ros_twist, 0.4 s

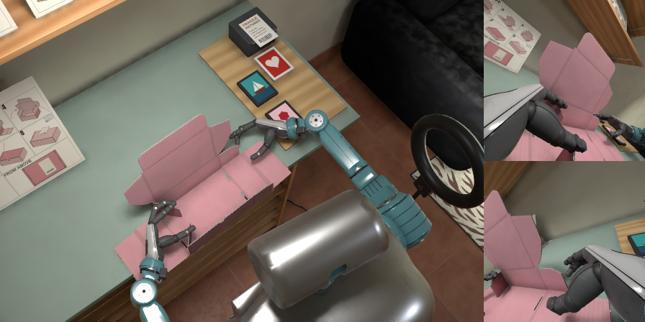R 516 -197 874, -11 91 -40, 99 11 0, 66, tips 15 11 125, 21 104 125, 4 80 125. L 442 81 895, 7 -98 -17, -99 -6 -10, 75, tips 19 -5 127, 21 -90 128, 11 -100 125. Base. Camera 10 235 2191, 33 -27 -90, -60 -80 3

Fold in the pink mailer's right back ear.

right_twist: {linear: {x: -0.110, y: 0.066, z: -0.001}, angular: {x: -0.07, y: -0.01, z: -0.12}}
right_gripper: {position: 0.059}
right_thumb: {thumb_x: 0.000, thumb_y: 0.004, thumb_z: 0.000}
right_index: {index_x: 0.000, index_y: -0.023, index_z: 0.001}
right_middle: {middle_x: -0.001, middle_y: -0.002, middle_z: 0.000}
left_twist: {linear: {x: 0.000, y: 0.000, z: 0.000}, angular: {x: 0.00, y: 0.00, z: 0.00}}
left_gripper: {position: 0.072}
left_thumb: {thumb_x: 0.000, thumb_y: 0.000, thumb_z: 0.000}
left_index: {index_x: 0.000, index_y: 0.000, index_z: 0.000}
left_middle: {middle_x: 0.000, middle_y: 0.000, middle_z: 0.000}
cmd_vel: {linear: {x: 0.000, y: 0.000}, angular: {z: 0.000}}
